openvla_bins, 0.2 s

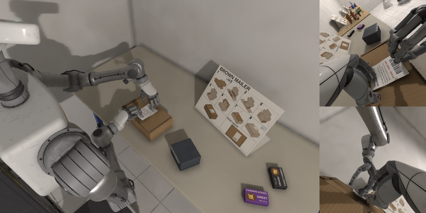R -127 36 1227, 66 -9 74, 36 -83 -42, 16, tips 16 34 134, 25 67 135, 7 67 135, -11 67 131. L -68 -15 1295, -9 61 79, -77 -55 33, 41, tips 14 -23 134, 25 -82 136, 6 -79 136, -11 -79 132. Base. Camera 1890, -1 -68 -73

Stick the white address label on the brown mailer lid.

128 128 128 128 128 128 39 128 128 128 128 128 128 128 128 128 128 128 128 128 128 128 128 128 128 114 128 128 128 128 129 128 128 128 128 128 128 128 128 128 128
